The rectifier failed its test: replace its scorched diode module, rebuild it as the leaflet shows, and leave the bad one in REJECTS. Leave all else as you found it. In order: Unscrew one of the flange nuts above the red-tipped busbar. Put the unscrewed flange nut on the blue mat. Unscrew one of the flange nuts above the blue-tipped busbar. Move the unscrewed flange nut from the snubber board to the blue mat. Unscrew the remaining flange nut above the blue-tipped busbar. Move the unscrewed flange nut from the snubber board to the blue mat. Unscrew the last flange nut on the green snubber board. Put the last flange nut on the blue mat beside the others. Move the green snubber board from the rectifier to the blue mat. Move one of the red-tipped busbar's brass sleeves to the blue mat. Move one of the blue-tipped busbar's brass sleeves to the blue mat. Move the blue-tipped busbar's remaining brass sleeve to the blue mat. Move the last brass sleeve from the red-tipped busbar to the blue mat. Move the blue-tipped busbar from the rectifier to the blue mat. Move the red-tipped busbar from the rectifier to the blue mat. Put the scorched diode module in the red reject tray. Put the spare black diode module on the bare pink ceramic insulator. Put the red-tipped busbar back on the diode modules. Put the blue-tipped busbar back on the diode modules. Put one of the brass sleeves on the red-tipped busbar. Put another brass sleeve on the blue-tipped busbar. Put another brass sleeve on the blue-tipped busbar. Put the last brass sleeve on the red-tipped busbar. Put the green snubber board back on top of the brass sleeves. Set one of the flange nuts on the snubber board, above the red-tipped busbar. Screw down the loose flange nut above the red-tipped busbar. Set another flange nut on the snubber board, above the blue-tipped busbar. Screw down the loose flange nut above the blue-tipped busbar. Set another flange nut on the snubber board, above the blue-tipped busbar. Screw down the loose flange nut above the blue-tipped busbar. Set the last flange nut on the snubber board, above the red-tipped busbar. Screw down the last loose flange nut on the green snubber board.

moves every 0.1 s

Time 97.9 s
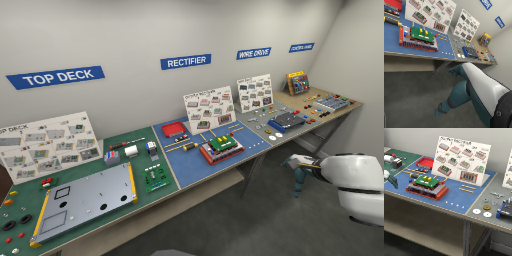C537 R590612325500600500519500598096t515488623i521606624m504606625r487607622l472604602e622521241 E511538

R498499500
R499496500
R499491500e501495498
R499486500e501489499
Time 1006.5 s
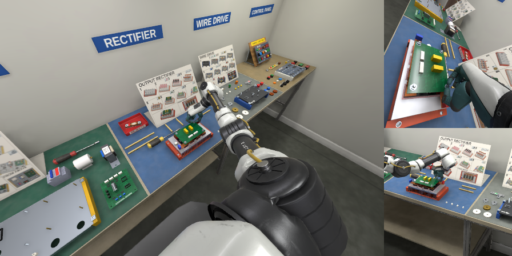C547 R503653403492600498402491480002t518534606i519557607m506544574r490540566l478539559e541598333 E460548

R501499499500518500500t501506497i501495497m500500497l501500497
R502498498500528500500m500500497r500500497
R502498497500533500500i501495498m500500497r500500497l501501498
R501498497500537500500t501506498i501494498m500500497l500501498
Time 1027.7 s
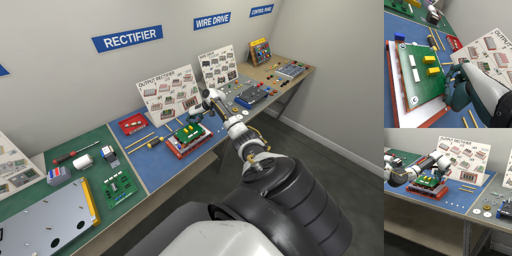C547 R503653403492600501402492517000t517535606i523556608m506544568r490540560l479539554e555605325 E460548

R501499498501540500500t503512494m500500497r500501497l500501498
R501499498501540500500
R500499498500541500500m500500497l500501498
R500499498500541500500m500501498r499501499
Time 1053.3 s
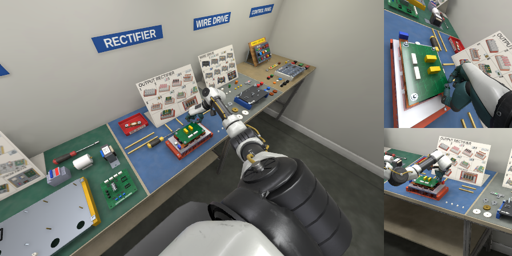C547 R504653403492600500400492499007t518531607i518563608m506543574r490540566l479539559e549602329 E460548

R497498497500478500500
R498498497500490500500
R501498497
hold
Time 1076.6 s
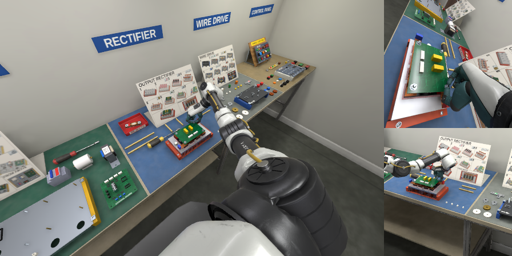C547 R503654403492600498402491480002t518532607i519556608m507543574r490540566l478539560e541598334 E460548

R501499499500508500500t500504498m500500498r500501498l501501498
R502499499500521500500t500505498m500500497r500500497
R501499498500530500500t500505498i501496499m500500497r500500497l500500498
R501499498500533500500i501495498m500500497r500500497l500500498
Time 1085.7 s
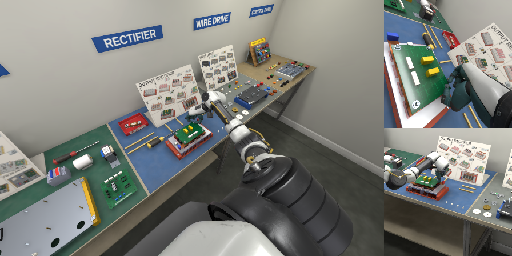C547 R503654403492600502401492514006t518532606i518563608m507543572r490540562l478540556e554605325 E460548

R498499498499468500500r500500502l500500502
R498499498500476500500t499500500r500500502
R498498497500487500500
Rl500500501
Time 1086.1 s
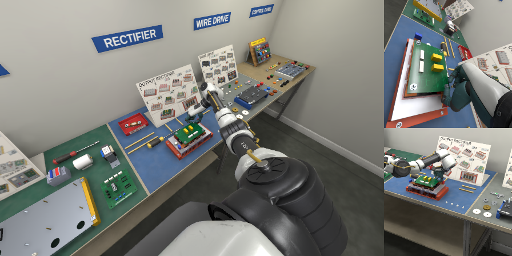C547 R503654403491600498402491480006t518532606i518563608m506543573r490540565l478540558e541598333 E460548

hold
Rl501499501
Rt500504500i501495500m500501501r500500501l501499501
hold
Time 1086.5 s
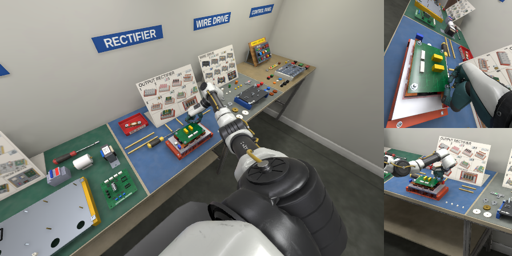C547 R503654402492600498402491480005t517532606i518562608m506543573r490540565l479539559e541598334 E460548

Rt500504500i500495500
Rt500498500i500495500
R499499498i501495500
Rt500499499i500499499
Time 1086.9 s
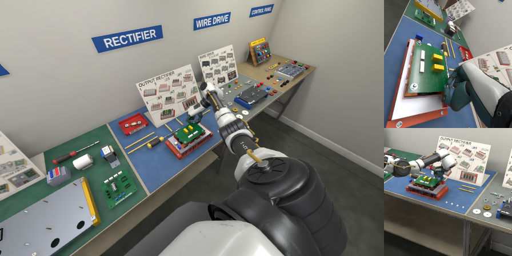C547 R503654403492600498402491480002t518532606i519556608m506544574r490540566l479539559e541598334 E460548

Rt500505497i500497497m500500499r500500499l500500499
Rt501511495i501493495m500500497r500500497l500500498
Rt501513494i502490494l501500497
Rm500500497r500500497
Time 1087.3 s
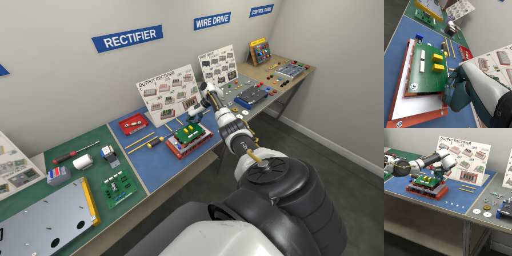C547 R503654403492600498402491480001t518534606i519556607m506544571r490540564l479539557e541598334 E460548

R500499499500507500500t501513494i502488494m500500497r500500497l501501497
R501499499500519500500m500500497r500500497
R501499498500528500500m500500497r500500497l500500498
R502500497500532500500m500500497r500501497l500500498
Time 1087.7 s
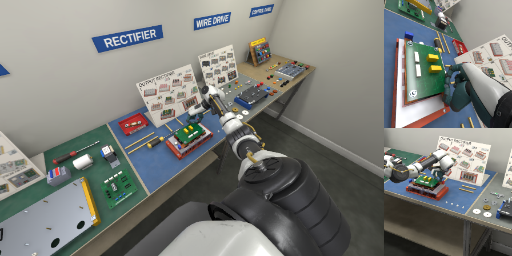C547 R504654403492600500400492502000t517534606i525555608m506544568r490540560l479540554e550603328 E460548

R501500497501536500500
R501500498501539500500t504512493i496490493m500500497r500501498l500501498
R501500498500540500500
R501500499500541501500
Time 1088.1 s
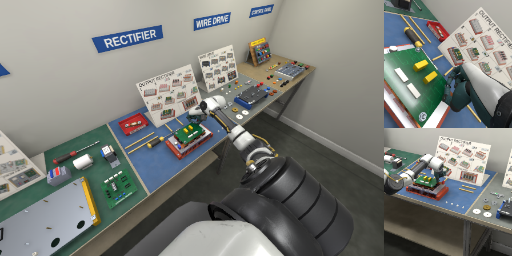C547 R504654403493600504416492553001t518534607i518556608m506544564r490541558l479540552e561610317 E460548

R501500499501541501500m500501498r499501499l500501499
R500500498501543500500
R500500498500545499500
R500499498500547499500r500502499
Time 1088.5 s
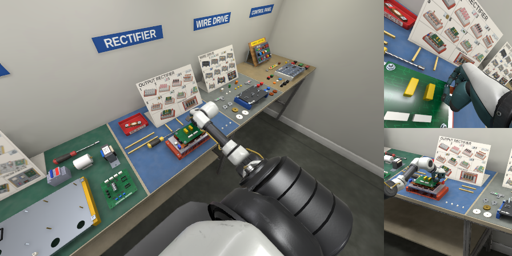C547 R504654403496600507461492592001t520534606i519556608m506545562r490541557l478541551e555619308 E460548

R500500498501551499500
R500499498501548499500
R500499498501529500500
R500499499500510500500
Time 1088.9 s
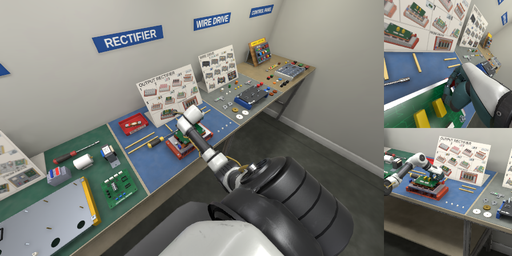C547 R505654402501600509520491598001t519534606i519556608m506545562r490543556l478541551e538624305 E460548

R501499499500502499500
hold
R500499499
Rt501508496i502492496
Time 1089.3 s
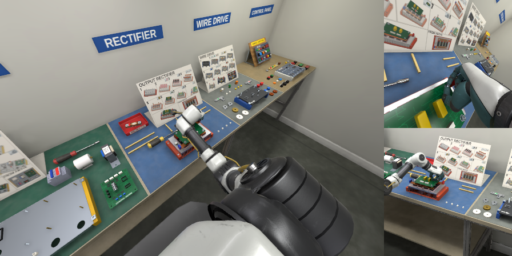C547 R505654402502600508521491597001t519534606i519556608m506545562r490543556l478541551e537624305 E460548

Rt500502499i500498499
Rt500498500i500502500
Rt500496500i499504500
Rt500495500i499505500
Rt500496501i499503500
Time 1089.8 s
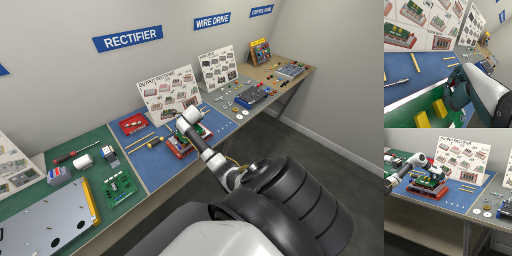C547 R505654402502600508521491597006t519531606i518560608m506545562r490543556l478541551e537624305 E460548

hold
Rt500498501
R499499499500494500500
R500498500500477500500
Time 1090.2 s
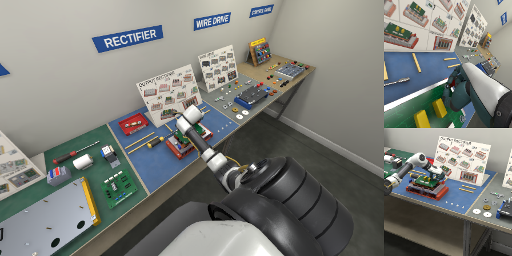C547 R505654403502600508515491599008t519530606i518561608m506545562r490543556l478541551e537624305 E460548

R500497500500461500500t500498501
R501496500500453500500
R500497500500452501500
R499497500500454501500t499500500i500501500m500500501
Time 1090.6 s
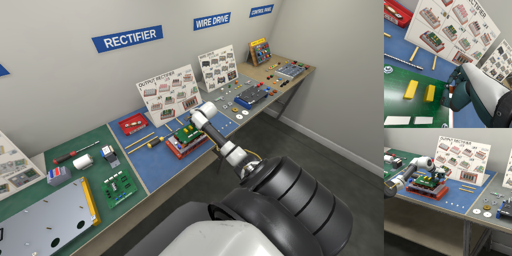C547 R504654403497600507451492587010t519528607i518561608m506545562r490543556l478541551e555619308 E460548

R498498500500457501500t499503500i500502500m500499505r500500503l501498502
R498499500500458501500
R498500500500459501500
R499499500500468501500t500501500r500499501l500500501
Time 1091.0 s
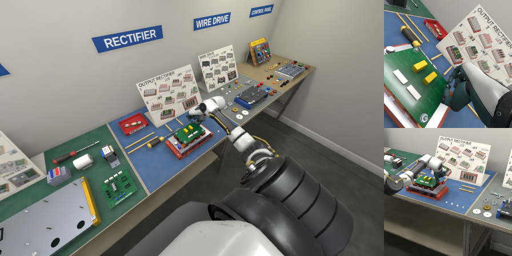C547 R504654403493600504411492545007t518531606i518563608m506544567r490543559l479539553e561610318 E460548

R499499500500484501500r500499501l500500501
hold
Rr500499501l500500501
hold
R500499498500509500500t499499501
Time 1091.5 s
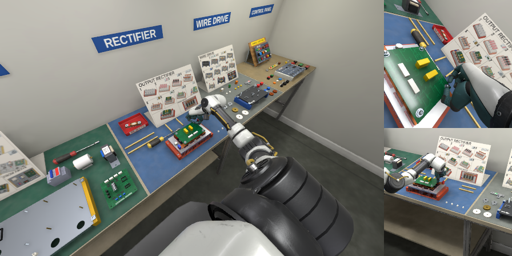C547 R504654403492600503408491538006t519532606i518563608m506544567r490541560l478539554e560608320 E460548

R500499498500524500500
R500499498500526500500
R499498498500515501500t500498501
R499499499
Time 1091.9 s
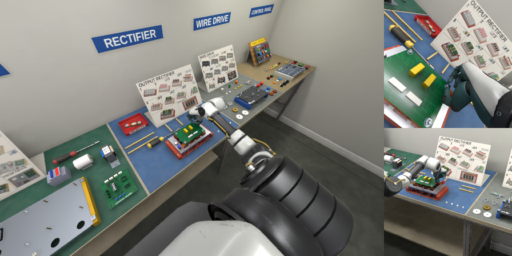C547 R504654403493600505422491562007t517532606i518563608m506544567r490541560l478539554e562611315 E460548

R499499499501501500500t501498501
hold
hold
hold
Rt500504500i501495500m500500507r500499506l501500505
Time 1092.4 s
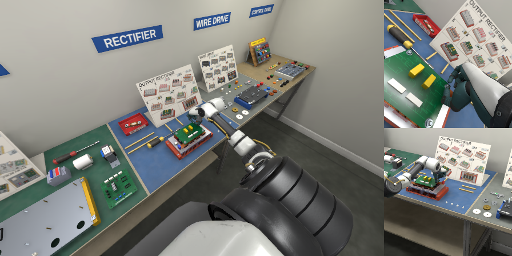C547 R504654403493600506422491562007t518531606i518563608m506544567r490541560l478539554e562612315 E460548

Rt500505500
Ri500495500
Ri500495500
R499499500t500497500i500495500
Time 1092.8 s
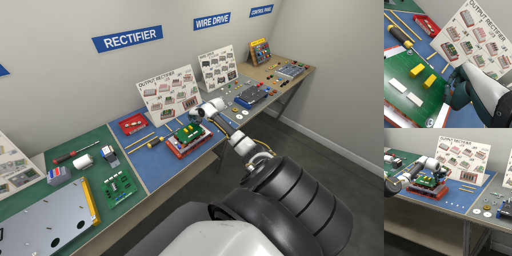C547 R504654403493600506422491562001t518535607i518557609m506544574r490540566l479539559e562612315 E460548

Rt501502498i501496497r500500499
Rt501507495i502493494m500500497r500500497l500500498
Rt501512493i502490493
R500499499500509500500i502490494m500500497r500500497l501500497
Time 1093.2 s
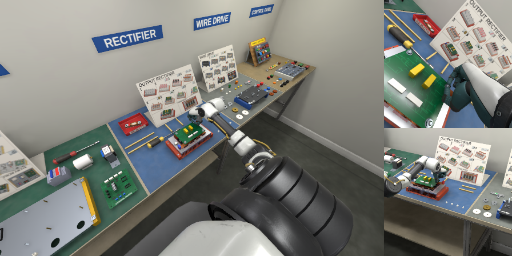C547 R504654403493600506422491563001t518534606i519556607m506544572r490540564l479539558e562612315 E460548

R500499499500525500500t501513494i502488494m500500497r500500497
R500499499500537500500m500500497r500500497l501500498
R500500498500543500500t501511495m500500497r500500497l500500498
R500500498500547499500
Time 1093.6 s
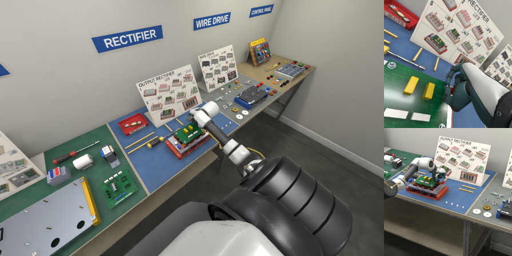C547 R504654403496600508458491590000t517536606i523556608m506544568r490540561l479540555e556619308 E460548

R500500498500537499500i498488492m500500497r500501497l500500498
hold
R500500499500505500500t505511494m500500497r500501498l500501498
hold
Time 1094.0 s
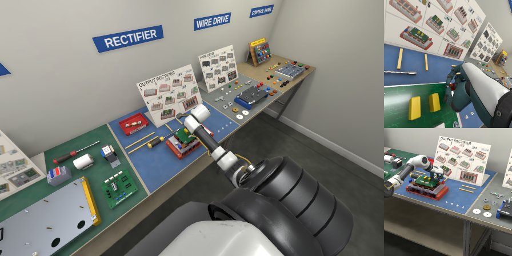C547 R505654403499600509489491599000t514535606i521556609m506544565r490541558l479540553e548623305 E460548

Rt506512494m500501498r499501498
Rt506511494l500501499
Rt503506497i499493496r500501500
Rt499500500i500501500m500499501r501499501l500500501
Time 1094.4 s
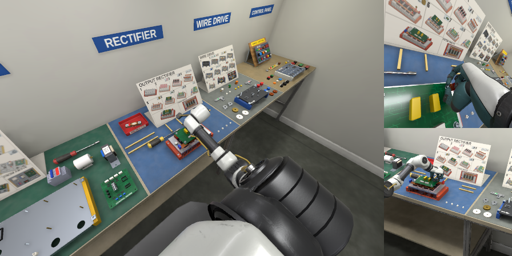C547 R505654403499600509489491599001t516535606i520556609m506545563r490542557l478541551e547623305 E460548

Rt499498500i500502500l500499501
Rt499495502i501505500
Rt500495500
Rt500498500
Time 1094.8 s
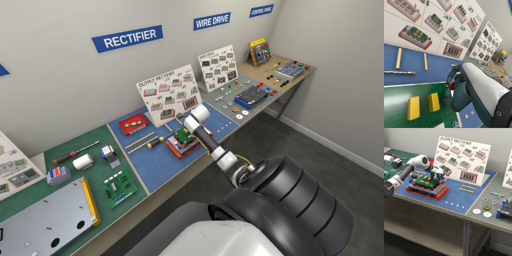C547 R505654403499600509490491599006t515531606i521561609m506544564r491541557l478540552e547623305 E460548

R499499499t500499500
hold
Rt500499500
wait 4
R500499499
hold
hold
R499499500500484499500
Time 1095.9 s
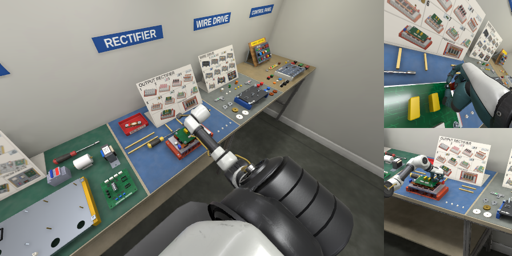C547 R505654403499600508488491599007t514531605i521561609m506544564r491541557l478540552e547623305 E460548

R499499500500468499500
R500499500500460500500
R500499500500463501500t499500501
R499499500500476501500
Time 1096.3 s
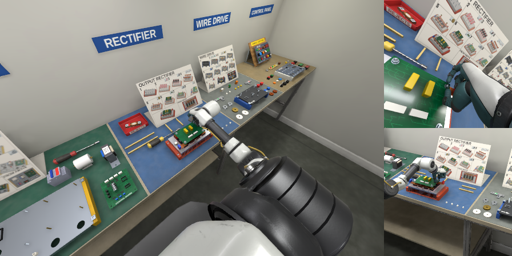C547 R504654403495600507441492580007t515531605i521562609m506544564r491541557l478540552e559616310 E460548

hold
hold
hold
Rt503504501i498497499m500500510r499500509l501499507
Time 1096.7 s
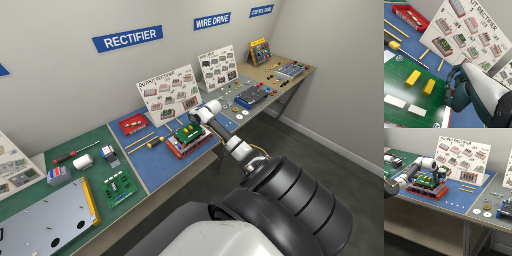C547 R504654403495600507437492578006t514531606i521561609m506544564r491541558l478540553e560615312 E460548

Rt504504501i497494499
hold
Rt502500500i500495500r500500502l500500502
Ri500498499
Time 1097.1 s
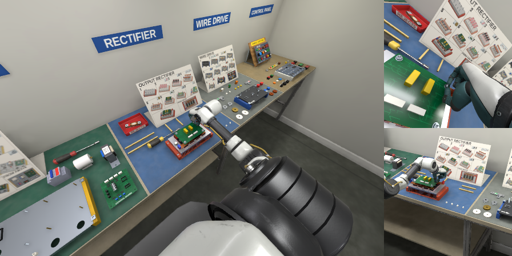C547 R504654403495600507437491578001t517534606i519556608m506544574r490540566l479539560e560615312 E460548

Rt502505497i501494496m500500498r500500498l500500499
Rt502510495i502491494m500500497r500500497l501500497
Rt502512494i502490494m500500497r500500497
R499500499500503500500t502512494i502488494m500500497r500500497l501500497
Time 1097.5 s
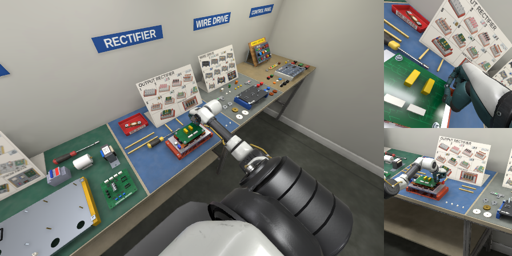C547 R504654403495600506438492578001t517534606i519556608m506544571r490540563l479539557e560615312 E460548

R499500498500518500500t502513494m500500497r500500497
R499500498500535500500t502513493i502488493m500500497r500500497l500500498
R499501498500546500500m500500497r500500497l500500498
R499501498500549500500
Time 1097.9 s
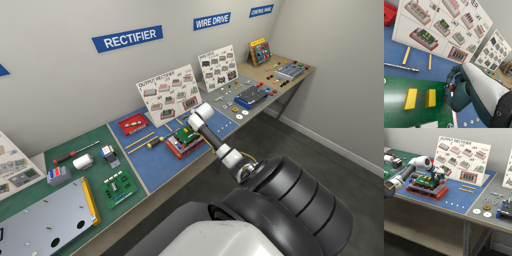C547 R505654403498600508483492598000t515534606i522556608m506544567r490540560l479539554e551621307 E460548

R499500498501540499500m500500497r500501497l500501498
R498500499501522499500
hold
Rt506512493m500501498r500501499l500501499
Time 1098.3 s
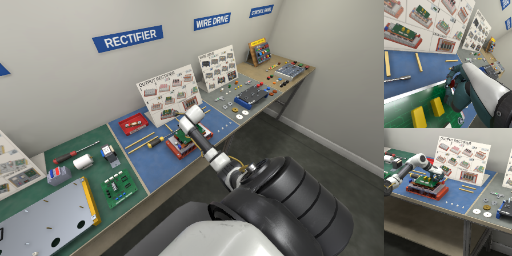C547 R505654403501600509511491599000t513535606i522556608m506544564r490541557l479540552e540624305 E460548

hold
Rt504507497i499493496m500500499
Rt499500500i500499500m500499501r500499500l500499501
Rt500498500i501502500
Rt500495500i501505500
R499500499t500495501
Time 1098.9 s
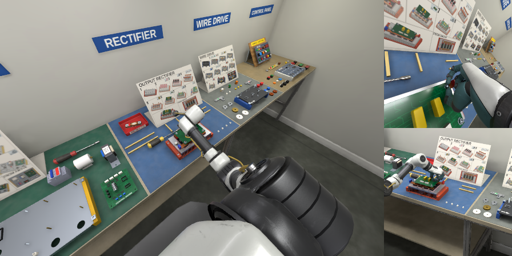C547 R505654403501600509511491599003t513533606i523558608m506544564r490541557l478540553e540624305 E460548

Rt501496501i500504500m500500501r500500501
Rt501497501i500503500
Rt501497501m500500501
Rt501497501
hold
Rt500497502
hold
Rt500497502
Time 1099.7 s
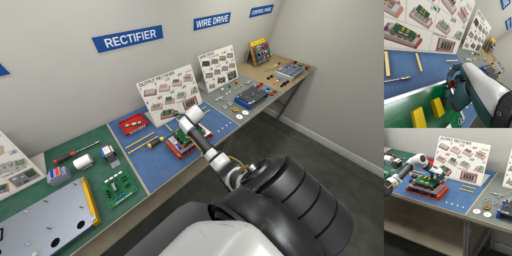C547 R505654403501600509511491599008t514530606i523563608m506544565r490541558l478540553e540624305 E460548

R499496499t500483502i498514500m500500504r500500502l501500502
R499490499t501479502i496514500m500500506l500500502
R502478501500500500500t502480501i495511499m500500506r499501504l501499505
R508463504499500500500t502496499m500500505r500500504
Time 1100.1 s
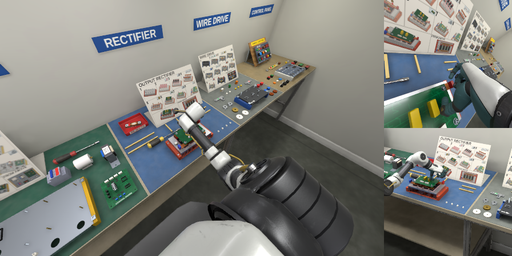C547 R506649403501600508511492599035t515510608i518576608m506543571r490541562l479539557e541623306 E460548

R522461510498500500500t502502499i497501500l501499504
R539473519497500500500t501506498m500500502r500500502l500500502
R551487525496500501500t500504499i499500500r500500502
R553495527496500501500t500503499
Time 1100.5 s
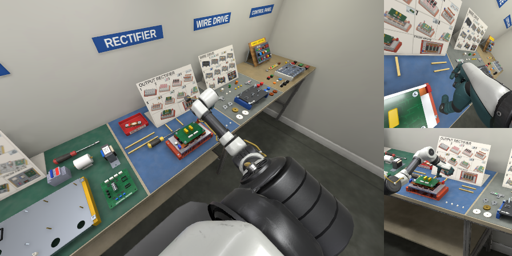C547 R523640412500600503511497599029t516516607i516577608m506543574r490541565l479539559e555614315 E460548

R544498522496500501500
R531498515r500500501
R518497508499500500500
hold
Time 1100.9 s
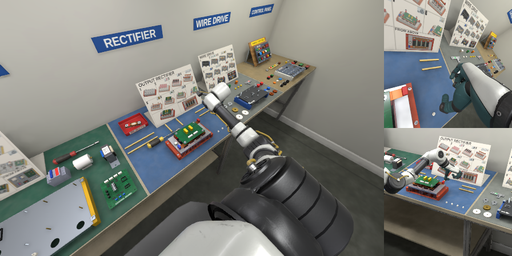C547 R534640418500600499511501599028t516517607i516577608m506543574r490541566l479539559e563606320 E460548

hold
hold
hold
hold
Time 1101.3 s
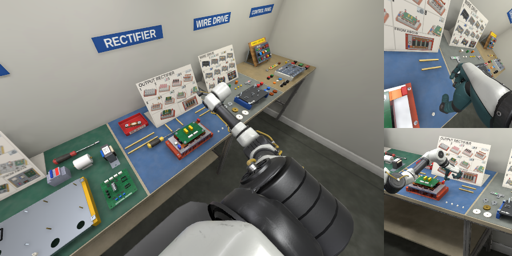C547 R534640418500600500511500599028t516517607i516577608m506543574r490541566l479539559e564606320 E460548

hold
hold
hold
hold
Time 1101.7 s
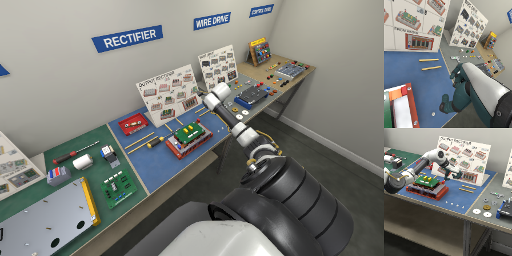C547 R534640418500600500511500599028t516517607i516577608m506543574r490541566l479539559e564606320 E460548

R500498499
done
